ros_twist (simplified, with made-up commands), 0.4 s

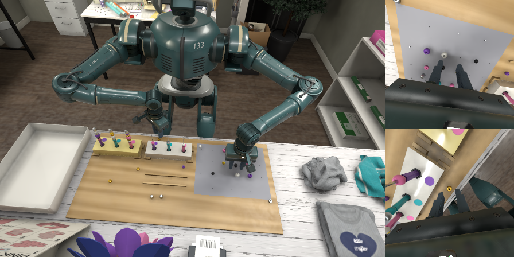R 278 -99 857, 0 0 -100, -69 -72 0, 28. L 436 245 882, 0 0 -100, -1 -100 0, 32. Base. Camera 886 74 1647, -64 -2 -77, -6 100 3

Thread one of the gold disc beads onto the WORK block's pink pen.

right_twist: {linear: {x: -0.001, y: -0.001, z: -0.006}, angular: {x: 0.00, y: 0.00, z: 0.00}}
right_gripper: {position: 0.028}
left_twist: {linear: {x: 0.010, y: 0.033, z: -0.053}, angular: {x: 0.00, y: 0.01, z: 0.01}}
left_gripper: {position: 0.032}
cmd_vel: {linear: {x: 0.000, y: 0.000}, angular: {z: 0.000}}
